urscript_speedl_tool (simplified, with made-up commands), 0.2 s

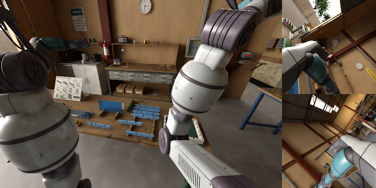R 383 -107 448, 38 -15 91, 86 -30 -41, 119, tips 21 -14 152, 30 130 154, 6 130 155. L -269 12 456, 44 -10 89, 90 4 -44, 119, tips 21 13 152, 30 -130 154, 6 -130 154. Base. Head -18 28. Camera 1467, 0 46 89, 100 0 0

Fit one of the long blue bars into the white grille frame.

right: speedl(in_tool([0.000, 0.000, 0.000, 0.00, 0.00, 0.00]), a=5)
right: rq_move(0)
right: set_thumb([0.000, 0.000, 0.000])
right: set_index([0.000, 0.000, 0.000])
right: set_middle([0.000, 0.000, 0.000])
left: speedl(in_tool([0.000, 0.000, 0.000, 0.00, 0.00, 0.00]), a=5)
left: rq_move(0)
left: set_thumb([0.000, 0.000, 0.000])
left: set_index([0.000, 0.000, 0.000])
left: set_middle([0.000, 0.000, 0.000])
set_base([0.056, 0.058, -0.16])
set_head([0.00, 0.00])
